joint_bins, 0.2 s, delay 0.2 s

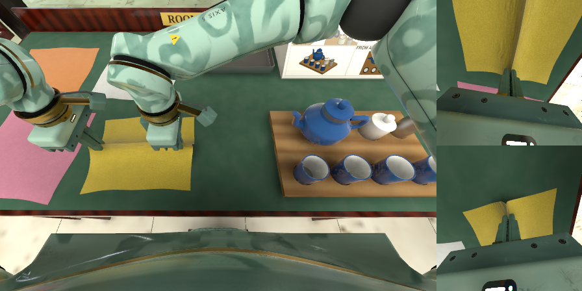R joints 117 -7 -103 99 -106 88 -14, 379 99 858, 0 -1 -100, -100 0 0, 2. L joints 93 75 -81 137 122 -111 7, 376 298 859, -1 0 -100, -100 1 1, 2. Torso joints 207. Base. Head 0 63. Camera 189 0 1219, 45 0 -89, 0 -100 0

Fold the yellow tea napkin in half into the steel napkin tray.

138 130 136 126 136 137 120 7 145 126 132 125 155 111 139 7 128 128 128 128 128 128
